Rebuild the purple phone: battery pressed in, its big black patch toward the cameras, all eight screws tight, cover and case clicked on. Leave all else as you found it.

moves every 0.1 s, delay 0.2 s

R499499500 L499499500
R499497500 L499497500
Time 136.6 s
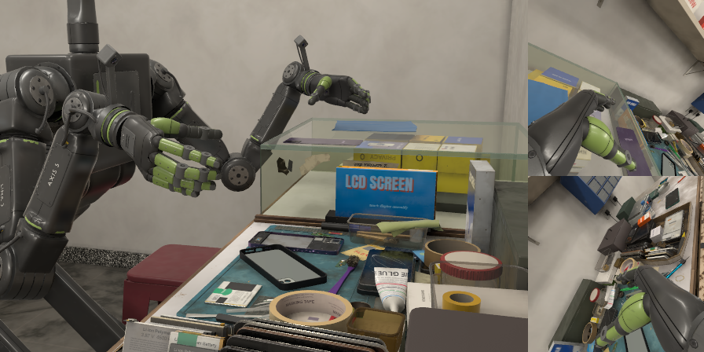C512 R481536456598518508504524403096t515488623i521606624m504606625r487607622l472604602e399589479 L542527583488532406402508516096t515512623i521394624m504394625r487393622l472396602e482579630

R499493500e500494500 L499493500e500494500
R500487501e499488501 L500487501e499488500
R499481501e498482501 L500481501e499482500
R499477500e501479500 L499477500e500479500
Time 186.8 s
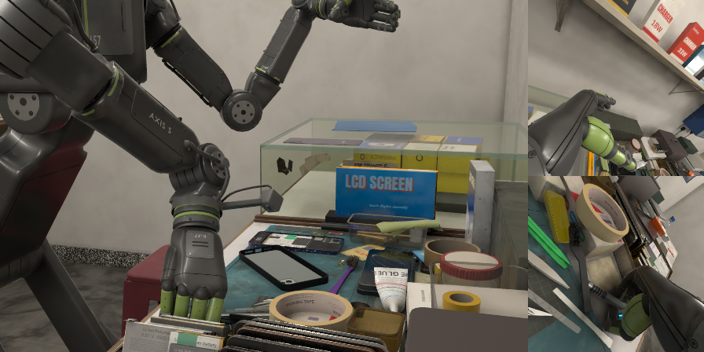C512 R478589417484599496520500402008t517527607i519557608m506543575r490540566l479539560e436493404 L549483546493532406401508510096t515512623i521394624m504394625r487393622l472396602e486534589

Ri501495500
Rt500505498i500498498m500500499r500500499
Rt501510496i501495496m500500497r500500497l500500498
Rt501513495i502492494l501500497
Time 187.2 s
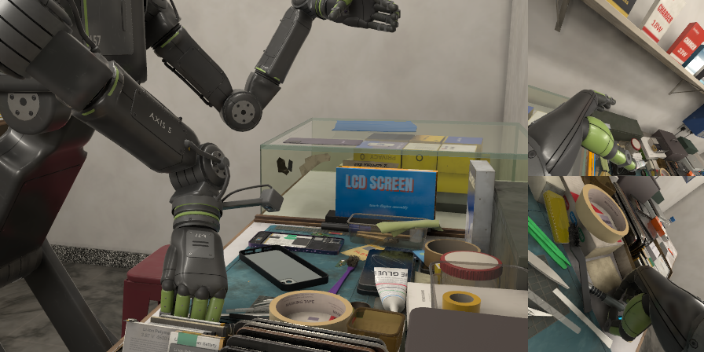C512 R478589417484599496520500402007t517526607i519553608m506543575r490540566l479539560e436493404 L549483546493532406401508510096t515512623i521394624m504394625r487393622l472396602e486534589

Rt501509496i502490495m500500497r500500497
Ri501490495m500500497r500500497l501501497
Rm500500497r500500497
Rm500500497r500500497l500500498
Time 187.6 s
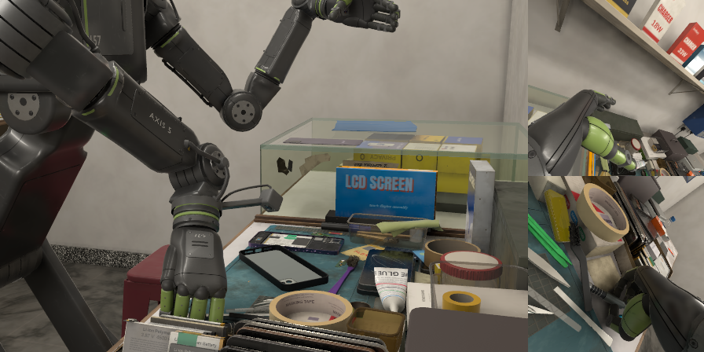C512 R478589417484599497520500402002t518532607i521555607m506544571r490540563l479539557e436493404 L549483546493532406401508510096t515512623i521394624m504394625r487393622l472396602e486534589

Rm500500497r500500497l500500498
hold
Rm500500497r500501497l500501498
hold
hold
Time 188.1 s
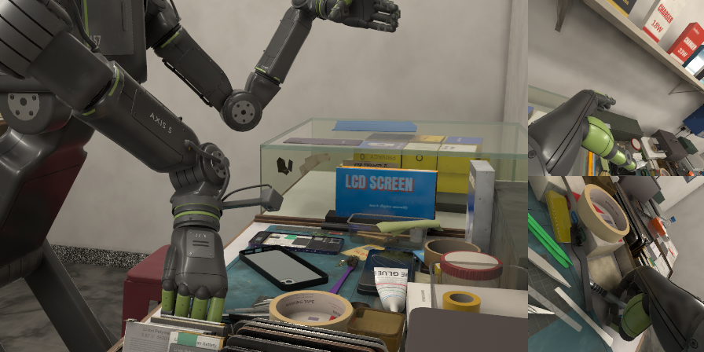C512 R478589417484599497521500402002t518533607i520556607m506544566r490540558l479540553e436493404 L549483546493532406401508510096t515512623i521394624m504394625r487393622l472396602e486534589

Rm500501498r499501499l500501499
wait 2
R498498500t501512492i503484490r500502500
R498494500t502517489i504480486
R499485501t501515490i504481487r500501499
R501476504t500514492i504482490m500501499r500501498l500501499
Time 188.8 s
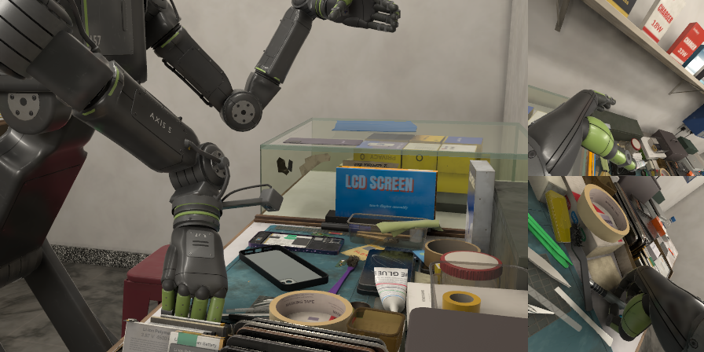C512 R478589417483599497521500402002t519533607i519555607m506545563r490542557l478541551e435493404 L549483546493532406401508510096t515512623i521394624m504394625r487393622l472396602e486534589

R504468513501498499500t499509495i503486494m500501498
R508464522503494496500t499508495i503487494m500501499
R514469533508486491500i503487493e494484494
R519478541513479486500t499508494m500500501e491488494
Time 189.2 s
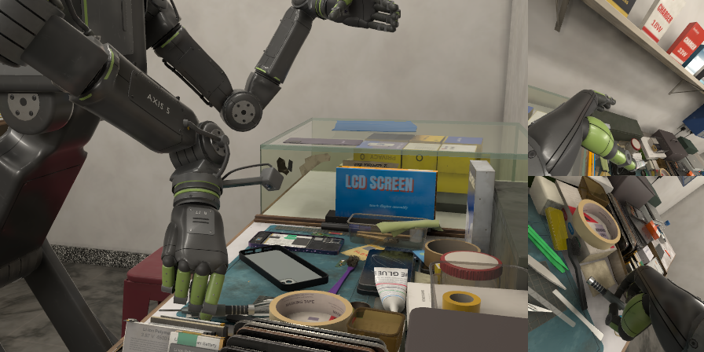C512 R479580419484599497522501402003t519533607i519555608m506545562r490544555l478542550e434489403 L549483546493532406401508510096t515512623i521394624m504394625r487393622l472396602e486534589

R523486546517473482500t499511493i503485491r500500501e484495492
R526491549519470479500t499513491i504483489e483501493
R527493550520469478500t500515490i504481487e484507495
R528493550520469478500t501517488i505479485e488510497
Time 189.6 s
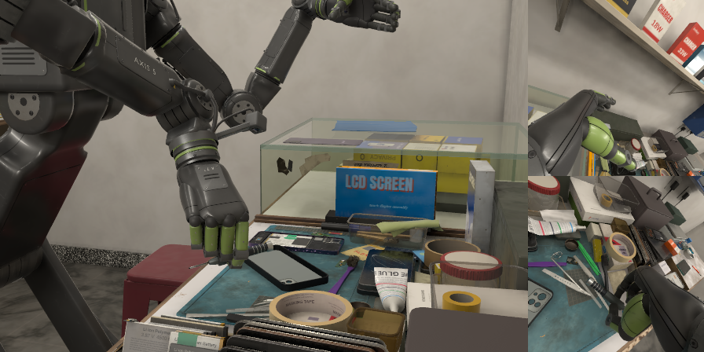C512 R488570436502599512549510414003t519533607i519555609m506546562r490544555l478542550e430485400 L549483546493532406401508510096t515512623i521394624m504394625r487393622l472396602e486534589

R527493548519469479500t500519487i505478483e493514500
R525494545518471481500t501520486i506477482e497518502
R519496534514478485500i505477482e501517504
R512498522510486490500e502514504
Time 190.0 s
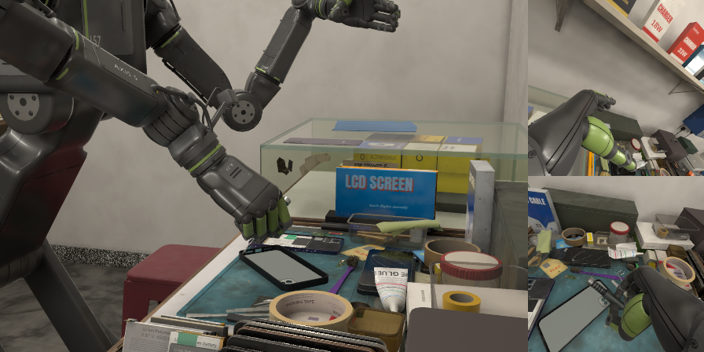C512 R501567459518588545585509448002t519533607i519555608m506546562r490544556l478542550e426488399 L549483546493532406401508510096t515512623i521394624m504394625r487393622l472396602e486534589

R505499511505493495500e501508502
R501500504502498498500t500518488i505479485
Rt499514491i504482488m500500499r500500499
R499499500t498509494i503485491l500500499
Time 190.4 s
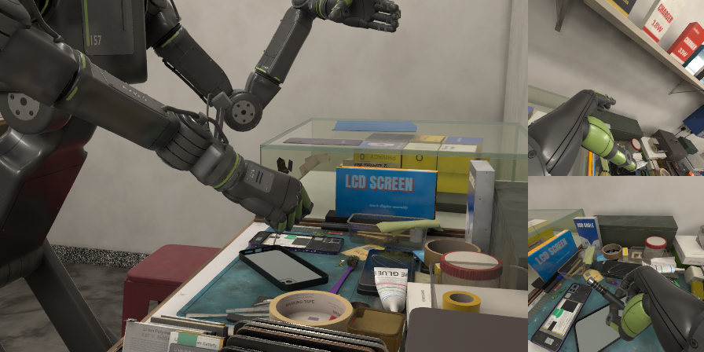C512 R507566470519577561595501470002t519533607i519555608m506546562r490544556l478542550e426494400 L549483546493532406401508510096t515512623i521394624m504394625r487393622l472396602e486534589

Rt498507495i503486492
Rl501500500 L499499499
Rt499508494m500500501 L500499497501500498500
L501499493503500496500
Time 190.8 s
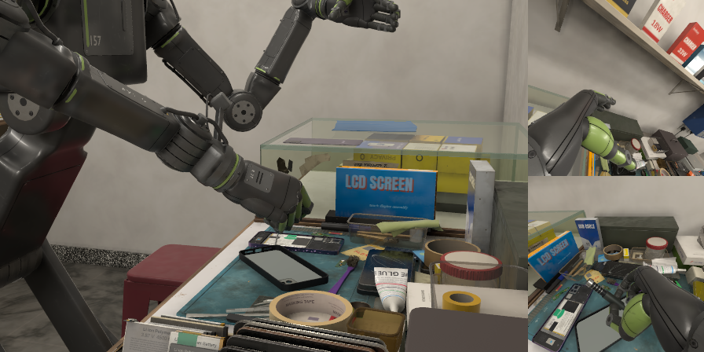C512 R507566470519576562595501470003t518533608i519555609m506546562r490543555l478542550e426494400 L549483546493532406401508510096t515512623i521394624m504394625r487393622l472396602e486534589

L502499490505500495500
L502500486507501493500
L502500483508501491500
R499499500 L503501479510501490500e504496501
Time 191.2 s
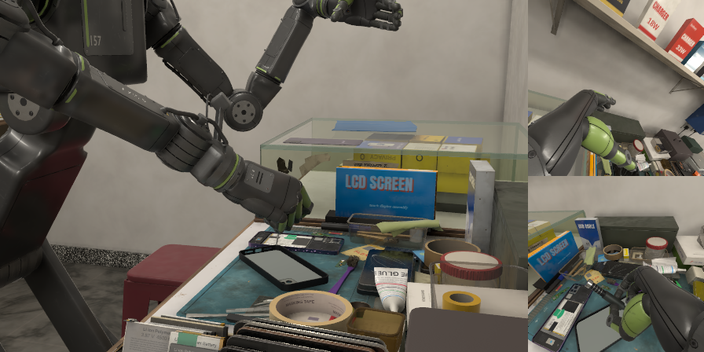C512 R507566470519576562595501470003t518533608i519555609m506546562r490543555l478542550e426494400 L550483542495538407402514511096t515512623i521394624m504394625r487393622l472396602e487533588

L503501476511501488500e505495501
L503501474513502485500e505495500
L502502471515502483500e506494498
L501503469516503481500e506494498
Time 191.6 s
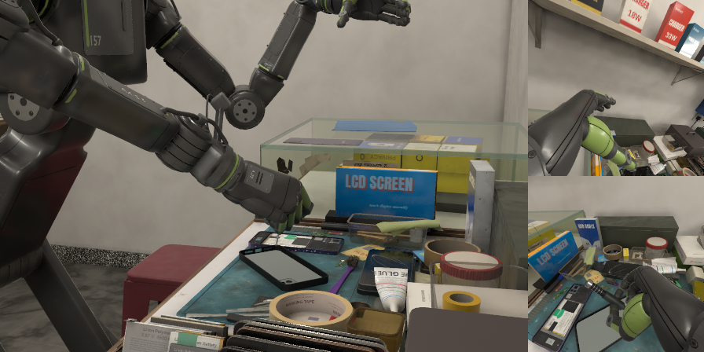C512 R507566470519576562595501470003t518533608i519555609m506546562r490543555l478542550e426494400 L552485533501552415405528516096t515512623i521394624m504394625r487393622l472396602e489531588

L501504466517503479500e506494498
L501505466518503477500e507493499
L503505468520502474500e507493500
L508505472521500470500e507492502
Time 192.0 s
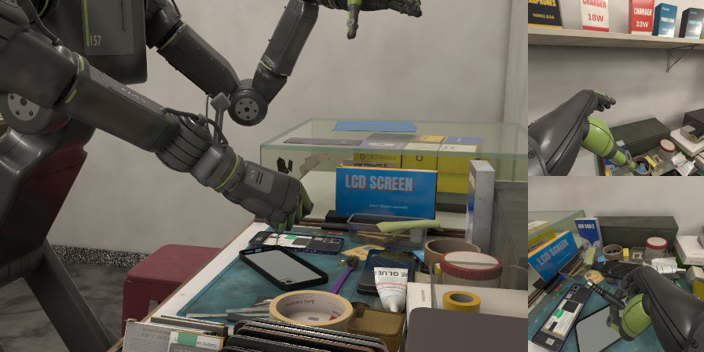C512 R507566470519576562595501470003t518533608i519555609m506546562r490543555l478542550e426494400 L553487521513567427416546527096t515512623i521394624m504394625r487393622l472396602e491529588

L513504477523498466500e506491506
L516502482525497461500e506490509
L516500485526498458500e506489511
L511500484528499456500e505490512
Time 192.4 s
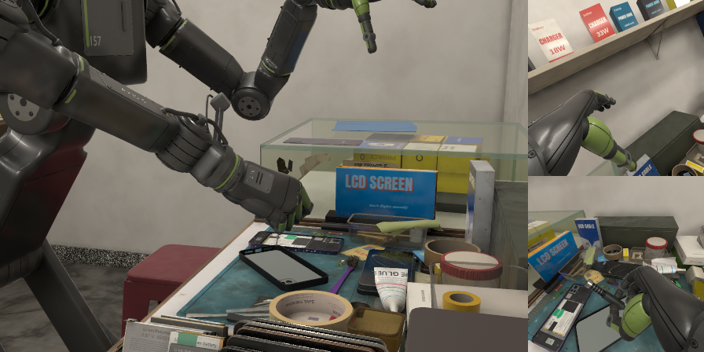C512 R507566470519576562595501470003t518533608i519555609m506546562r490543555l478542550e426494400 L558490509545574451441566546096t515512623i521394624m504394625r487393622l472396602e494525589

L503500482529502455500e504490512
L495503479531505453500e504489513
L486509476533508452500e504489514
L477515474534511452500e503489514
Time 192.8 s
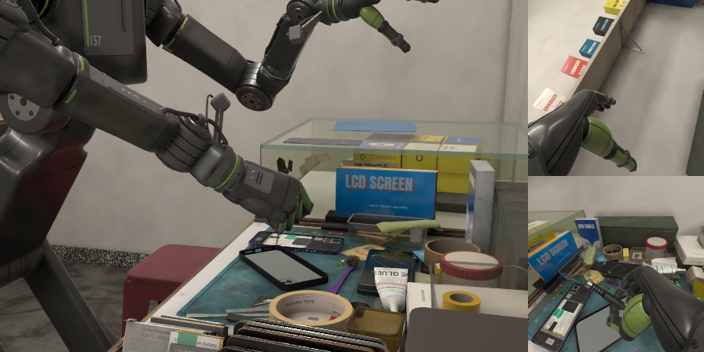C512 R507566470519576562595501470003t518533608i519555609m506546562r490543555l478542550e426494400 L565489501590538479493562578096t515512623i521394624m504394625r487393622l472396602e497519595

L469516473534514452500e504487513
L462510475532517450500e505483513
L455500477530519447500e507480512
L449491481528521444500e509475511
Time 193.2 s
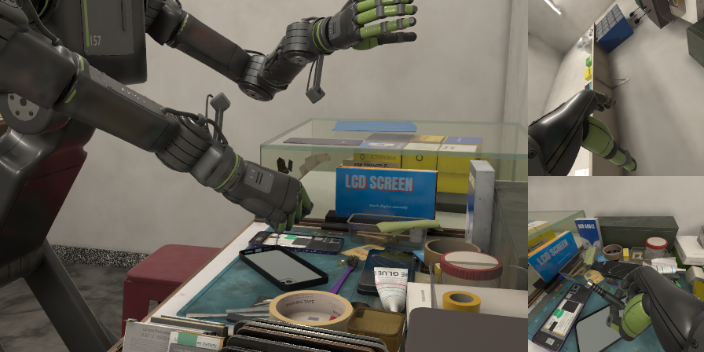C512 R507566470519576562595501470003t518533608i519555609m506546562r490543555l478542550e426494400 L554493489592480467535505594096t515512623i521394624m504394625r487393622l472396602e499514601

L446490485526522443500
L448495491525521443500e508473509
L453504497524520445500e506475508
L461514504524519447500e505476508
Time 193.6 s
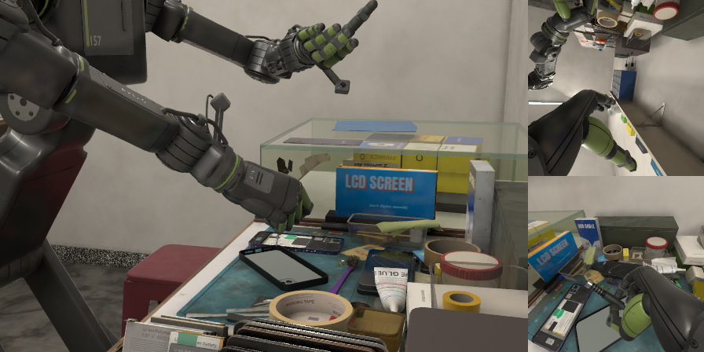C512 R507566470519576562595501470003t518533608i519555609m506546562r490543555l478542550e426494400 L533490481549444433538444574096t515512623i521394624m504394625r487393622l472396602e502506605

L470522510524518450500e503479508
L481527515525516454500e502480508
L490528519524514458500
L498529523524513461500
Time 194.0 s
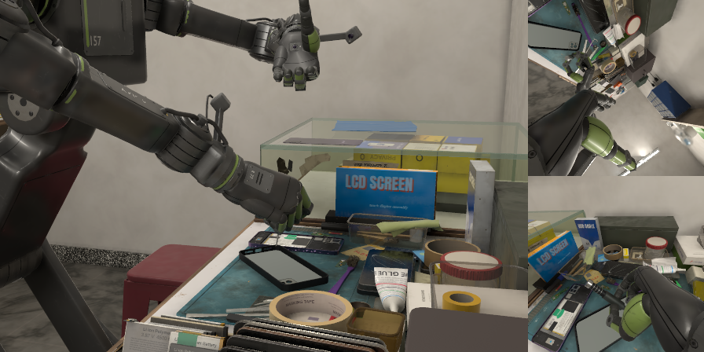C512 R507566470519576562595501470003t518533608i519555609m506546562r490543555l478542550e426494400 L514497481484461409493409540096t515512623i521394624m504394625r487393622l472396602e504495609

L505526526523511464500
L510522527521509468500
L513518526520508472500
L515514525518506476500
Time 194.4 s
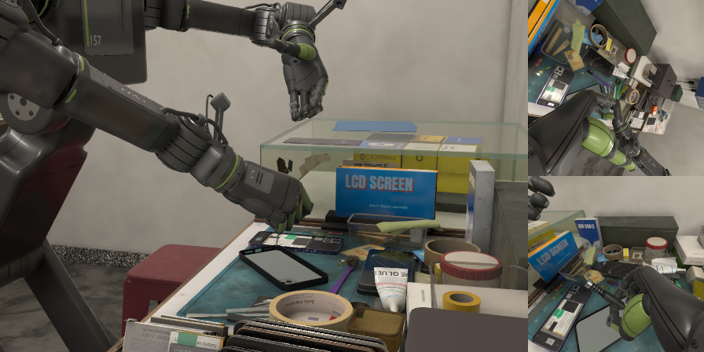C512 R507566470519576562595501470003t518533608i519555609m506546562r490543555l478542550e426494400 L512512490457513410444418515096t515512623i521394624m504394625r487393622l472396602e504486612

L515511524516505479500
L514507521514504482500
L513504518512503486500
L510502514509502490500
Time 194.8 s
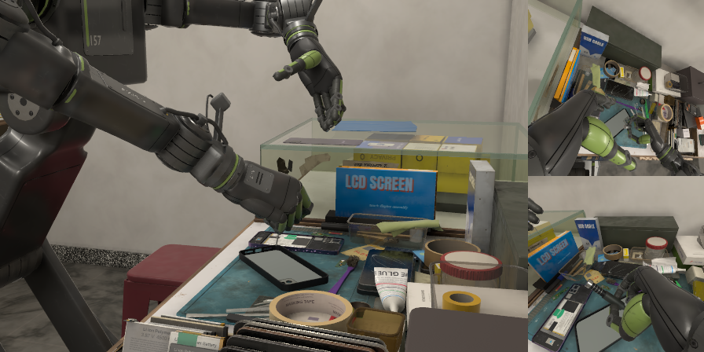C512 R507566470519576562595501470003t518533608i519555609m506546562r490543555l478542550e426494400 L520521503462554425416445502096t515512623i521394624m504394625r487393622l472396602e503480615

L507501510506501493500
L503500506503500496500
hold
hold
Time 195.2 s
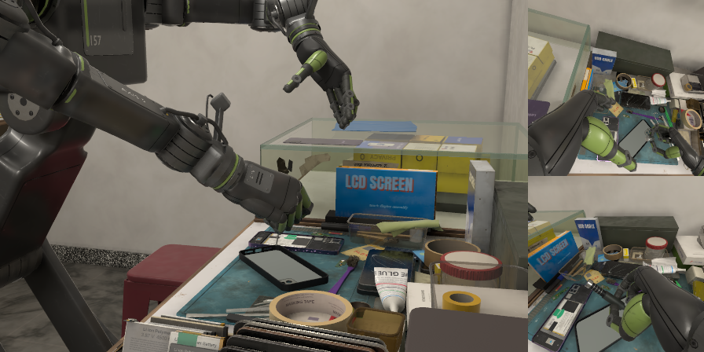C512 R507566470519576562595501470003t518533608i519555609m506546562r490543555l478542550e426494400 L524523509469568433410457498096t515512623i521394624m504394625r487393622l472396602e502478616

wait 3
L498498500
hold
L498498500
hold
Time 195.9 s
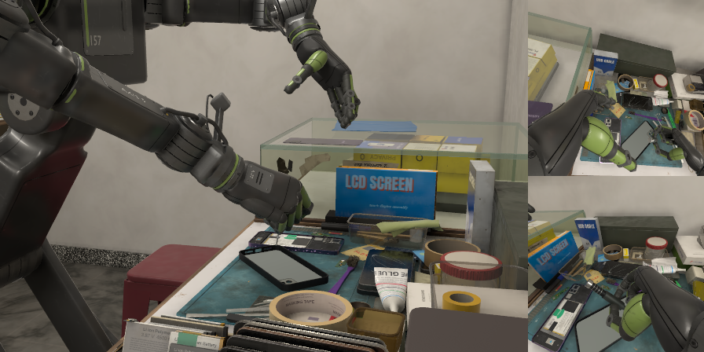C512 R507566470519576562595501470003t518533608i519555609m506546562r490543555l478542550e426494400 L524523509470568433409458498096t515512623i521394624m504394625r487393622l472396602e502478616

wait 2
Li499500500m500507500r500502500
Li497500500m500533494r500520501l501508504
Li495500500m501555473r501552487l503537506
Li495500500m502550457r502562457l507561486
Lm502526462r502540448l506552460
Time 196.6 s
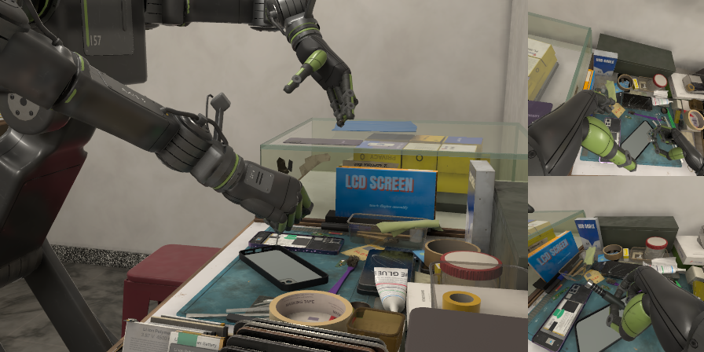C512 R507566470519576562595501470003t518533608i519555609m506546562r490543555l478542550e426494400 L524523509470568433409458498091t515512623i519394624m504418622r487407623l473401605e502478616

Rt498508494i503486490r500500501l500500501 Lm501507479r502513462l504525456
Lm500502493r501501488l500503475
Lm500501494r500500498l501500492
Lm500500496r500499497l500500495
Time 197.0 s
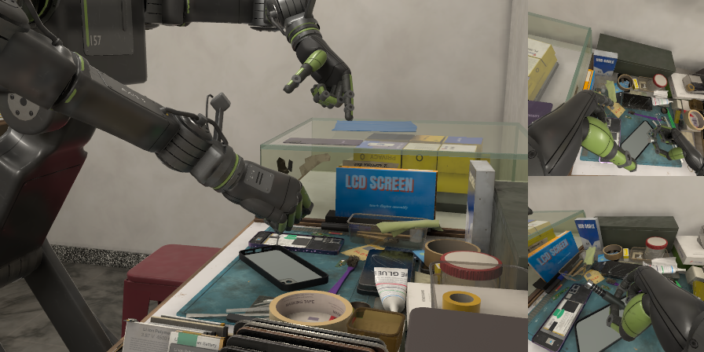C512 R507566470519576562595501470003t517533607i519555609m506546562r490543556l478542551e426494400 L524523509470568433409458498072t515512623i515395624m506456578r490460569l478461565e502478616

Lt500495502i500510502l500500496
L498501499t500488502i500517502
L497503497t500488501i500516501r500500499
L495507493t500488500i500511500
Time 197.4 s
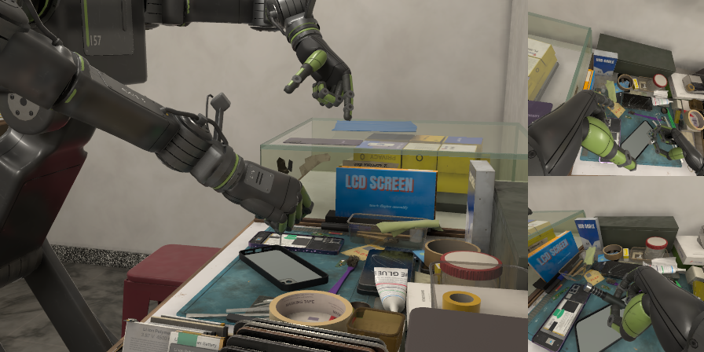C512 R507566470519576562595501470003t516533607i519555609m506546563r490543556l478542551e426494400 L524523509470568433409458498062t515507624i515405626m506456574r490459566l478461560e503478616

L494510490t500491500i500511500
L494512488t500489500i500511500
L494512487t500489500i500509500
L493512487500500499500t500490500i500505500
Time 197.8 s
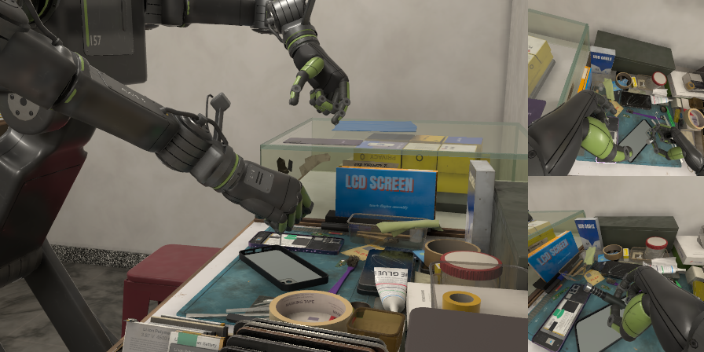C512 R507566470519576562595501470003t516533607i519555609m506546563r490543556l478542551e426494400 L522526505470568433409458498042t515494625i515419626m506456574r490460566l478461560e504480614

L492513488t500502500i500501500
L493513488t500489498i501515497m500500499r500500499l500500499
L494513487500500500500t500497500i500501500m501500500r500501500l501500500
L493512487t500496500m500500501r500500501
